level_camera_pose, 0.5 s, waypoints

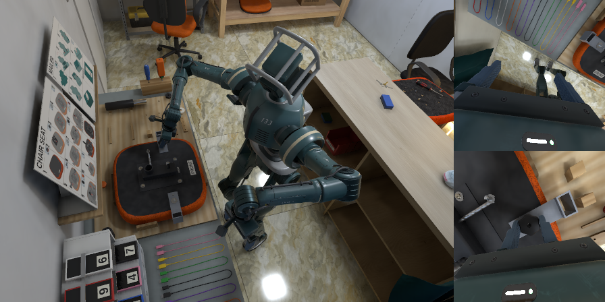R -249 1159 958, -33 94 -1, -2 0 100, 39. L 98 892 382, 0 100 0, -52 0 85, 110. Base. Camera 1277, 6 78 62, 100 -7 0
R438790489467594499498500600039 L525723345500600500448500585110 B500500500

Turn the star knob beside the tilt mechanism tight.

R438790490468595497492500600050 L524723345
